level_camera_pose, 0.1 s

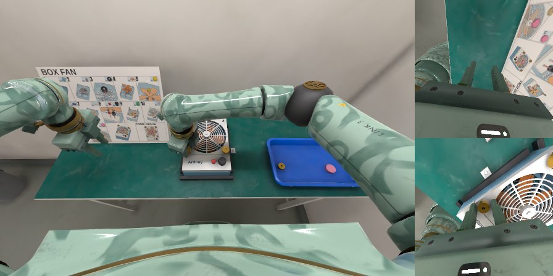R -72 479 248, 0 100 0, 39 0 92, 32. L -348 423 229, 0 100 0, 4 0 100, 36. Base. Camera 564, 0 85 53, 100 0 0
R482620312500600500539500592032 L413606307500600500504500600036 B500500500

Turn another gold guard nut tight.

R482620312500600500488500599032
